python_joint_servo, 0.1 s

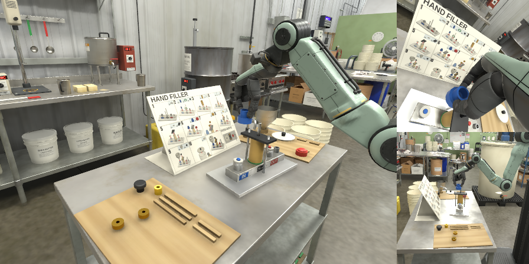R joints -7 9 126 -13 -99 14, 570 33 243, 1 -1 -100, 97 -23 1, 15, tips 20 32 148, 21 79 150, 8 53 77, -14 51 68. Torso joints 789. Base. Camera 121 613 437, 71 -60 -36, -64 -77 3
arm.servo_j([-0.120, 0.149, 2.207, -0.218, -1.726, 0.245])
arm.gripper.move(0.015)
arm.move_thumb(0.020, 0.032, 0.148)
arm.move_index(0.021, 0.079, 0.150)
arm.move_middle(0.008, 0.053, 0.077)
arm.move_ring(-0.014, 0.051, 0.068)
torso.move(0.789)
base.move(0.000, 0.000, 0.000)

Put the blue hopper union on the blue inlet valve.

arm.servo_j([-0.167, 0.062, 2.159, -0.218, -1.598, 0.283])
arm.gripper.move(0.000)
arm.move_thumb(0.021, 0.044, 0.145)
arm.move_index(0.022, 0.067, 0.147)
